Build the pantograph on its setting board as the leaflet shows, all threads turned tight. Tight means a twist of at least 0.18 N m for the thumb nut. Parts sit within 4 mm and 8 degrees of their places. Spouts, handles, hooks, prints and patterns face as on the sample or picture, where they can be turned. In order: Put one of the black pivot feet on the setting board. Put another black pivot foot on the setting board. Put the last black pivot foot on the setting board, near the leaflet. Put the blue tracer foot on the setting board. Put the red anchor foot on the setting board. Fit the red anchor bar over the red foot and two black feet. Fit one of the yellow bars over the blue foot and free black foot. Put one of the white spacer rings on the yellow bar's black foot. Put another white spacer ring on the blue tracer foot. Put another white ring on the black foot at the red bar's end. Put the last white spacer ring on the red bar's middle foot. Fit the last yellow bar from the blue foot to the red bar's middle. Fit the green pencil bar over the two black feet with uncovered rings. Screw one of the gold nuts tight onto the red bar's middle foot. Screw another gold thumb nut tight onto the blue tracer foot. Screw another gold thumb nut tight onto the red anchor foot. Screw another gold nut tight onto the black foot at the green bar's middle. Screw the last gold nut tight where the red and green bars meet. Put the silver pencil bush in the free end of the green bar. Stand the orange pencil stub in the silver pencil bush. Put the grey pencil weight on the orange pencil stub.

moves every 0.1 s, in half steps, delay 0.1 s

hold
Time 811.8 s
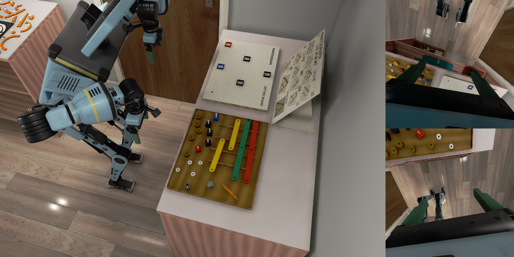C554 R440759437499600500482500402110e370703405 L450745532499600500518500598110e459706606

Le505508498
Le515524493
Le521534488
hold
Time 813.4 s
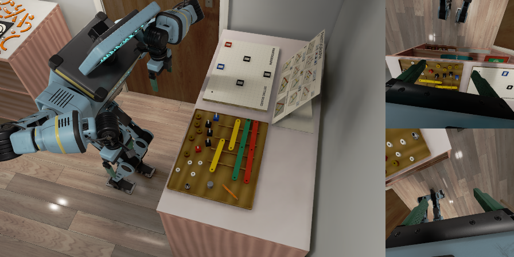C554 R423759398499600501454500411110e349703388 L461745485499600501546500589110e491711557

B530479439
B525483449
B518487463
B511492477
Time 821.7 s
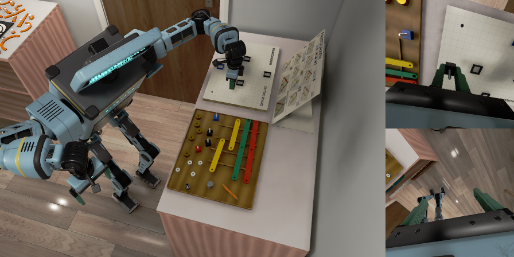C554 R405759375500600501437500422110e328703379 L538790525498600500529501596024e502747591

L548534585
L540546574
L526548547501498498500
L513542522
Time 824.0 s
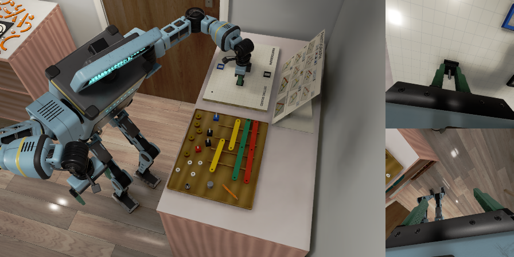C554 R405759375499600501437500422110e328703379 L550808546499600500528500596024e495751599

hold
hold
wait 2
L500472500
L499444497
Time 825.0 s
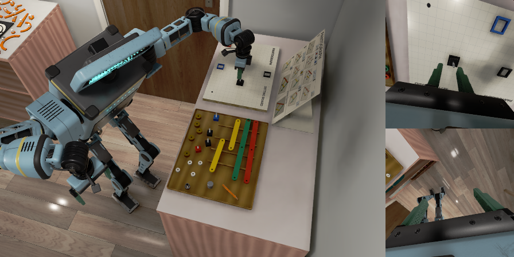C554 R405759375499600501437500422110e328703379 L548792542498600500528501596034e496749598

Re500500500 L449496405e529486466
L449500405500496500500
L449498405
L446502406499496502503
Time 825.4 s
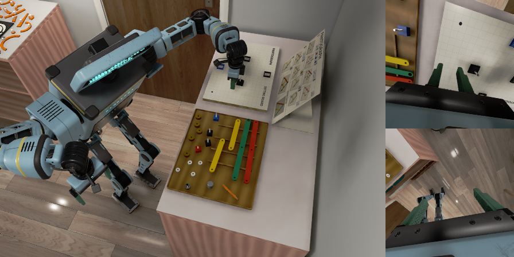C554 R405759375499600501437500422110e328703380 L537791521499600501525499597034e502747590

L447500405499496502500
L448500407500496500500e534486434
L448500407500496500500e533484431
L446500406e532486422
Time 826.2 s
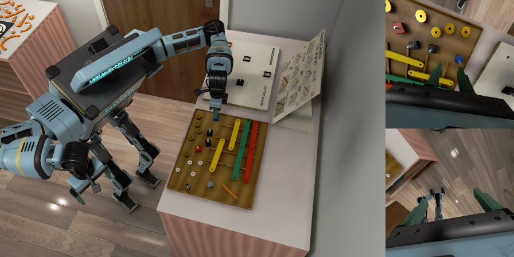C554 R405759375499600501437500422110e328703379 L514793480498600502520499598037e517741559

L466532441
L480532465500498500500
L494522487
L499512497
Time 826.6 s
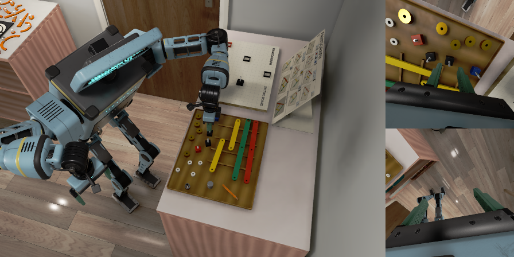C554 R405759375499600501437500422110e328703380 L508799469499600502518499598037e519743545

L500504500
hold
hold
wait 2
L500522500
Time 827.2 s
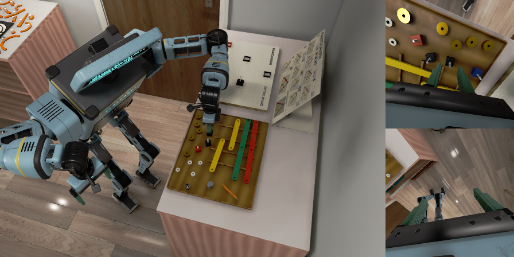C554 R405759375499600501437500422110e328703380 L508800469499600501518499598037e519743544

L500542500
L499548502
L500542500
L500530500
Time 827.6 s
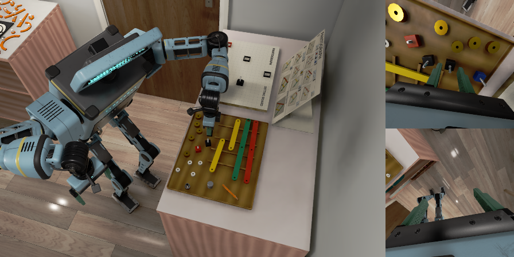C554 R405759375499600501437500422110e328703380 L508807469499600501518499598037e520747544

L500514500
L500506500
hold
hold
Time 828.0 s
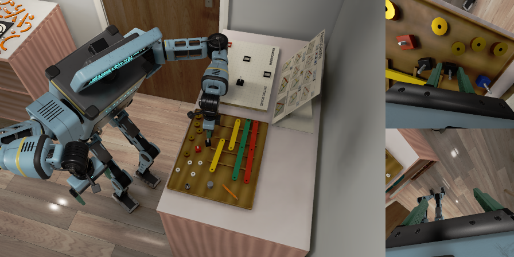C554 R405759375499600501437500422110e328703380 L508811469499600501518499598037e520749544

L500498500500502500484
hold
L500500500
hold
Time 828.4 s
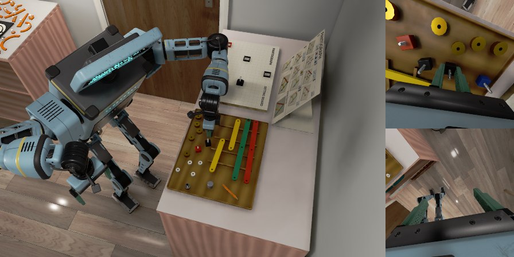C554 R405759375499600501437500422110e328703380 L508811469499600501519499598024e520749544

hold
L500500500500498500495
hold
hold
L500472500500500500504
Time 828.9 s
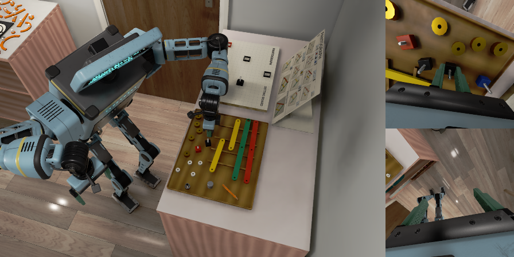C554 R405759375499600501437500422110e328703380 L508811469499600501518499598024e520749544

L502444505500496500500
L512424521500486500500e496460528
L521422543500476500500
L531436568500470500500
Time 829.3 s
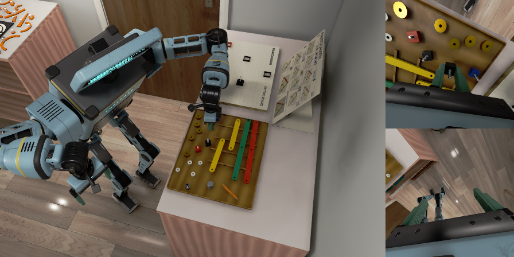C554 R405759375500600501437500422110e328703380 L510799472499600501510499599024e519744547

L539460586500468500500
L545476595500468500500
L544488596502470501500
L545494595502470501500
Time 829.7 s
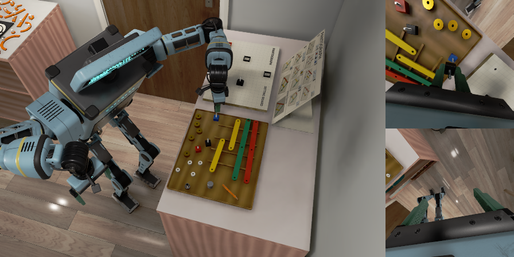C554 R405759375499600501437500422110e328703379 L518791491499600500487500599024e515742565

L546498597500470500500
L546500597501470498500
L546500597503470499500
L546500597502470501500
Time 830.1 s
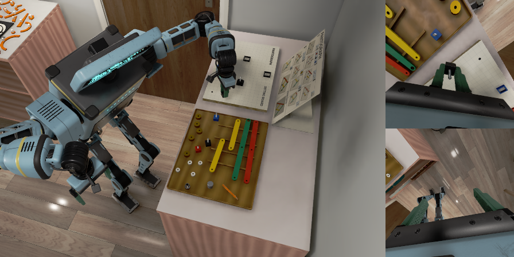C554 R405759375500600501437500422110e328703379 L528790512499600500465499594024e507745583

L544500596500470500500
L545500599500468500500
L546500597500468500500
L545500595503470499500
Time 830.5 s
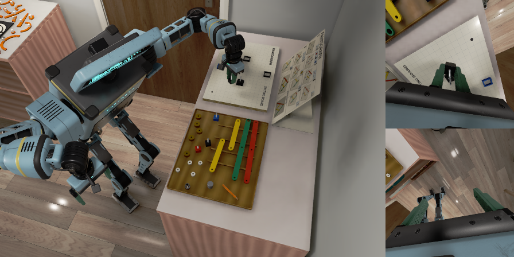C554 R405759375500600501437500422110e328703379 L538790534498600500444499583024e498748596

L544500596503470499500
L546500597500470500500
L546500597500470500500e477508522
Re501504498 L544502596503470499500e485512514
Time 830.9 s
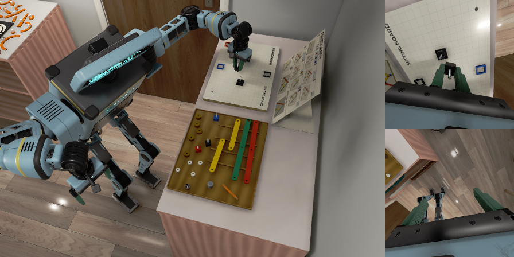C554 R405759375500600501437500422110e328703379 L547790555498600499426499568024e491750603

L544504596503470499500
L547508595501470498500
L545520595500470500500
L541534587500470500500
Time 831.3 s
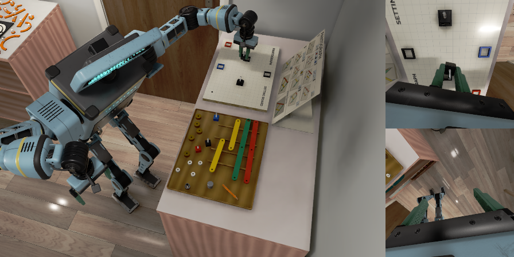C554 R405759375499600501437500422110e328703379 L557792576498600499413499549024e488751605

L536546577503470499500
L523548549503478499500
L511544523501484498500
L504526506501492498500
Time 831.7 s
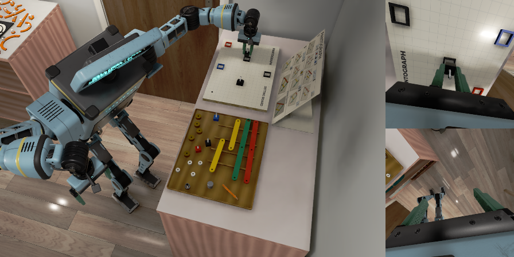C554 R405759375499600501437500422110e328703379 L563801590498600500405498531024e489751605

L502512501
L501504498500498500500
hold
hold
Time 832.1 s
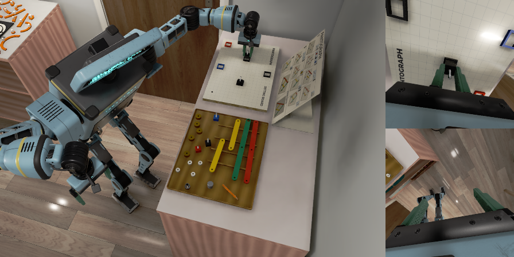C554 R405759375499600501437500422110e328703379 L563804591499600500404499528024e488751605

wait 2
L500506500
L502512501
L502514501
L500512500
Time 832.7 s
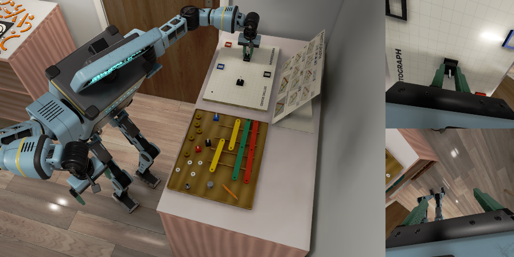C554 R405759375499600501437500422110e328703379 L563805591499600500404499528024e488751605

L498512499
L500510500
L500506500
hold
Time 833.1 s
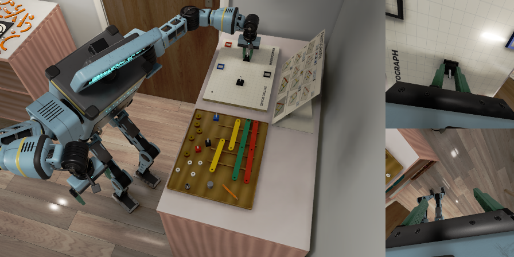C554 R405759375499600501437500422110e328703379 L563808591499600500404499528024e488752605

hold
L500500500498500499510
hold
hold
hold
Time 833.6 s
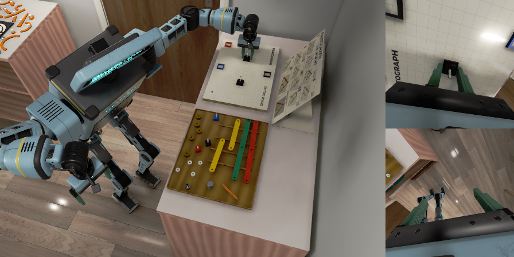C554 R405759375499600501437500422110e328703379 L563808591499600499404499528034e488752605

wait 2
L501472498
L497446490
L483444460500496500500
L467458427502492501500
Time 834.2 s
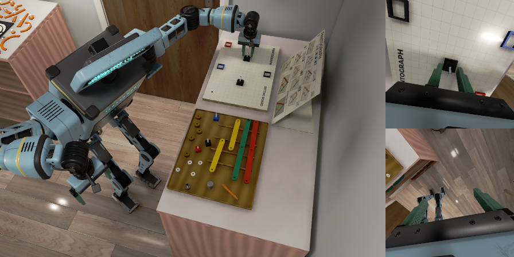C554 R405759375499600501437500422110e328703379 L563802590499600499404499528034e488751605

L457472406502492501500
Re498500499 L457486402500492500500e503506499
L457496400499490502500
L456498397499490502500
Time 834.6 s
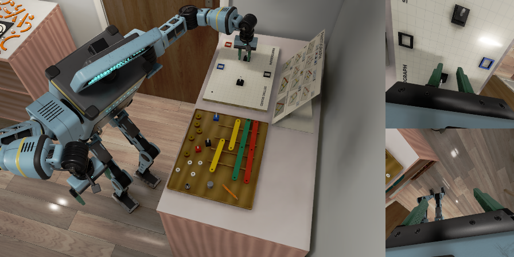C554 R405759375499600501437500422110e328703379 L555796571499600500403499522034e488751606

L455502401499492502500
L455500399498492499500
L457500400499490502500
L455500399499490502503
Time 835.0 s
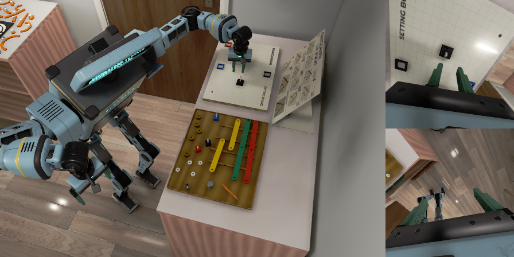C554 R405759375499600501437500422110e328703379 L546795549499600500401499516034e491750602

L455500399499492502500
L457500400500492500500
L457500400500490500500e543486450
Re499496502 L457500400497490501500e542482443
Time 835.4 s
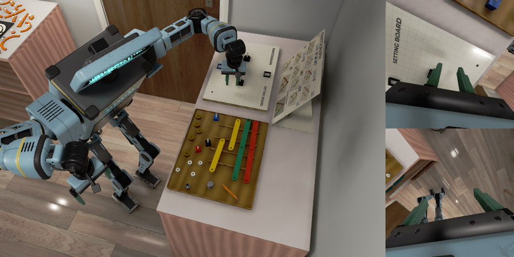C554 R405759375499600501437500422110e328703379 L536795527499600501400499509037e500748594

L457500400497492501500e542484436
L457500402500492500500e541484427
L455500399500490500500
L455500399500490500500
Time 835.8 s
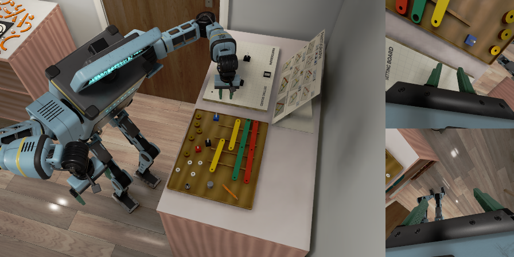C554 R405759375499600501437500422110e328703379 L527795505499600501400499502037e509745580

L457500400500492500500
L457500400500492500500
L457502402498490499500e520484403
L457504402497490501500e514486401
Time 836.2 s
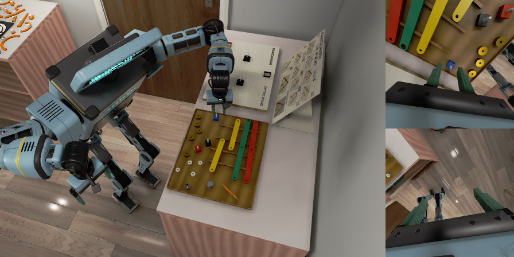C554 R405759375499600501437500422110e328703380 L518795483499600501400499495037e517742559

L459506400499492502500e508492399
L459512407500492500500e503498401
L469518427
L479518452498496499500
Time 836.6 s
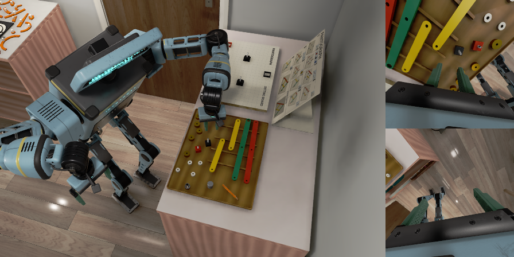C554 R405759375499600501437500422110e328703379 L509797462499600501401499488037e519740537

L490514475
L496510492
hold
L500502500500498500500
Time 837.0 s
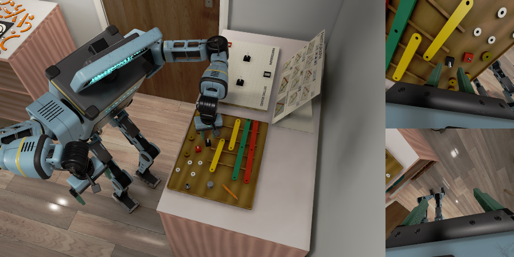C554 R405759375499600501437500422110e328703379 L506800455499600501401499486037e519742530

hold
L500500500500500500500
hold
hold
L500520500
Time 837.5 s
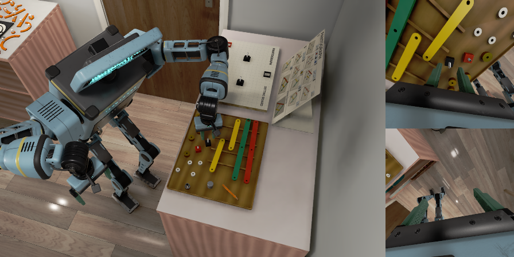C554 R405759375499600501437500422110e328703379 L506800455499600501401499486037e519742530

L500540500500502500500
L501548503
L502542501
L500528500
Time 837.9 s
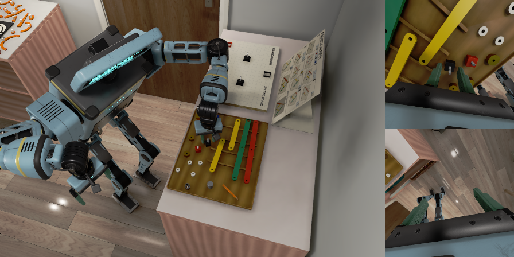C554 R405759375499600501437500422110e328703379 L506808455499600501401499487037e519745530

L500514500
L500506500
hold
hold
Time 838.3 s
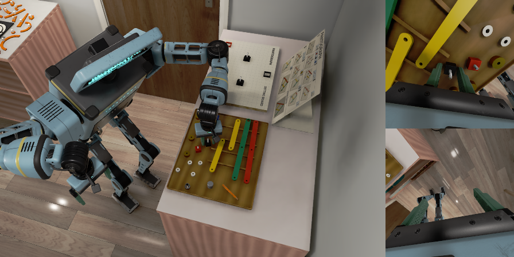C554 R405759375499600501437500422110e328703379 L506811455499600501401499487037e519747530

L500498500500500500484
hold
L500500500
hold
hold
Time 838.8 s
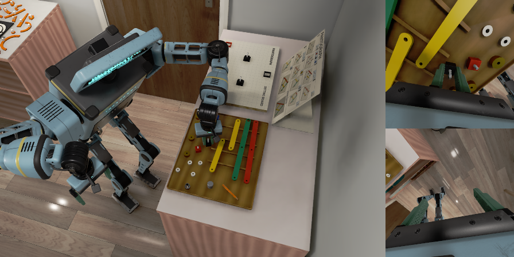C554 R405759375499600501437500422110e328703379 L506811455499600501401499487024e519747530

L500500500500500500495
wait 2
L500474500500498500504
L504448506500496500500e500470513
L527442533500488500500e501468539
L547456564500480500500e502480566
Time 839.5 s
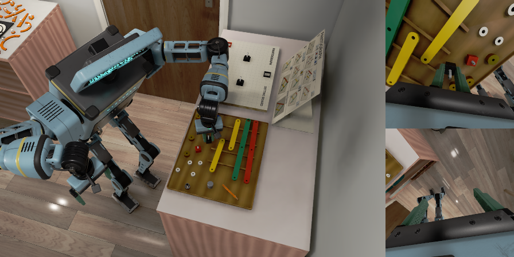C554 R405759375499600501437500422110e328703379 L507804456499600501401499484024e519744531

L563472580500474500500e500492583
L566486583500474500500e497498586
L565496585502474501500e491504584
L565498585502474501500e489506579
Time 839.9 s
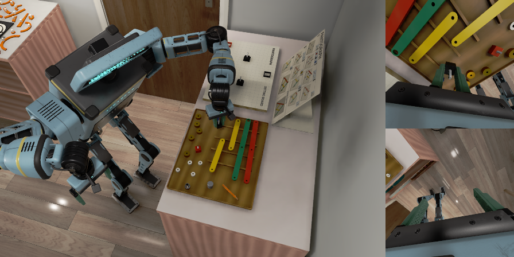C554 R405759375499600501437500422110e328703379 L520799473499600500406499466024e519742548

L569498586500474500500e486506576
L568500584501474498500
L566500583501474498500
L568500584500474500500
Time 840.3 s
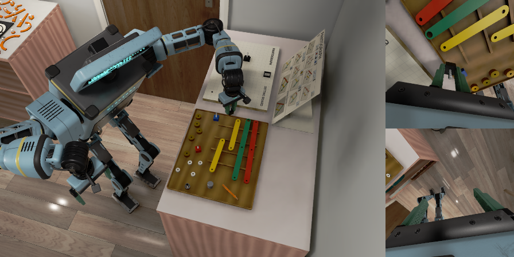C554 R405759375500600501437500422110e328703379 L534799492499600500415499448024e516743564

L566500583500474500500
L565500585502474501500
L567500586501474498500
L568500584501474498500
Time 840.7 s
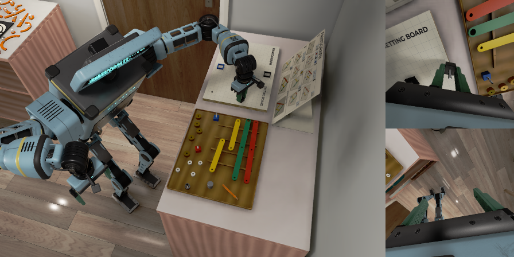C554 R405759375499600501437500422110e328703379 L549799511498600500427499432024e511746576

Re502500501 L566500583500474500500e487498525
L566500583500474500500
L567500586501474498500
L566502583503474499500
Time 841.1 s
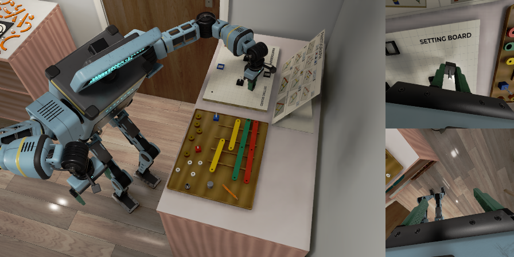C554 R405759375499600501437500422110e328703379 L563799529499600500442499419024e508746582

L566502583502474501500
L566504583500474500500
L566508583501474498500
L562512577501476498500
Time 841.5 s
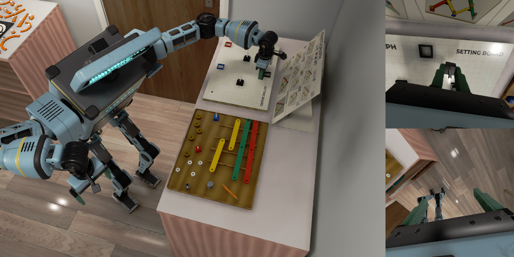C554 R405759375499600501437500422110e328703379 L577799548498600500459499409024e508747581

L547516557501482498500
L531518537501488498500
L517514517501494498500
L507508505501496498500
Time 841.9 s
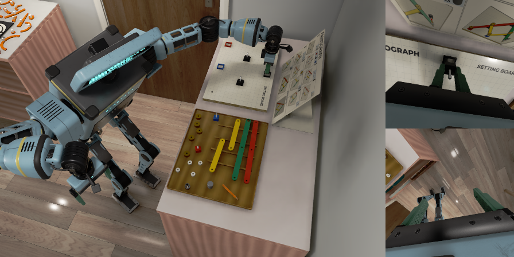C554 R405759375499600501437500422110e328703379 L586803559499600500471499404024e511748576

hold
hold
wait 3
L501506498
L501512498
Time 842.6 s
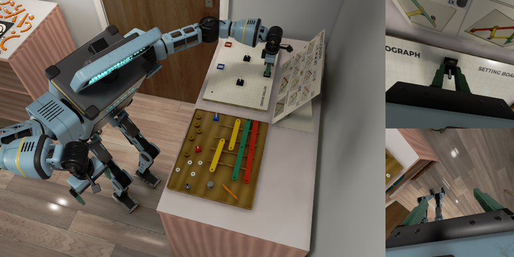C554 R405759375499600501437500422110e328703379 L587804560500600500472500404024e511748576

L500514500
L500512500
L500512500
L500510500
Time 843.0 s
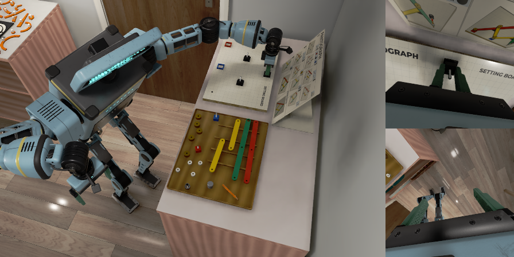C554 R405759375499600501437500422110e328703379 L587806559500600500472500404024e512749576

L500506500
L500502500
hold
hold
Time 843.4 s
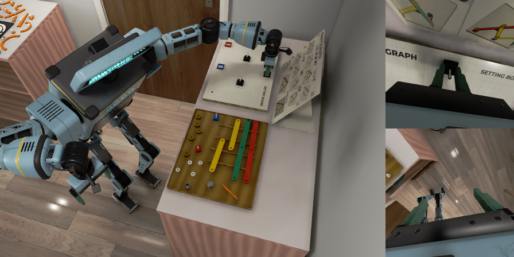C554 R405759375499600501437500422110e328703379 L587808559500600500472500404024e512750576

L500500500500500500510
Le500492500
hold
hold
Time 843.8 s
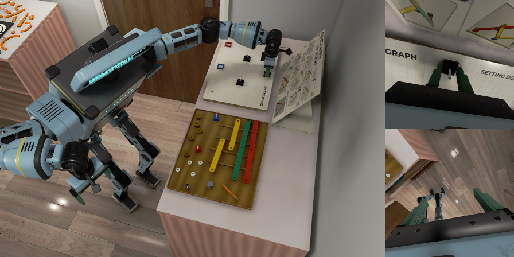C554 R405759375499600501437500422110e328703379 L587808560500600500472500404034e512749576

hold
hold
L500472500
L497444497
L484424486
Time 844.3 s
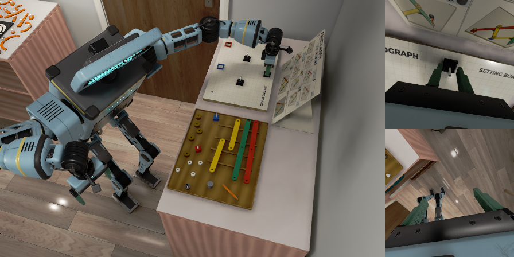C554 R405759375499600501437500422110e328703380 L587804559500600500472500404034e512748576

L468420470
L450436450
L434460436499498502500
L426476429
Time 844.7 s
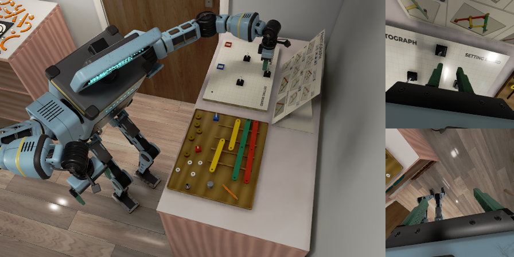C554 R405759375499600501437500422110e328703380 L578789551500600500472500404034e509744580

L424488426
L423496424499498502500
L421500423e494496506
L419500422e500494500
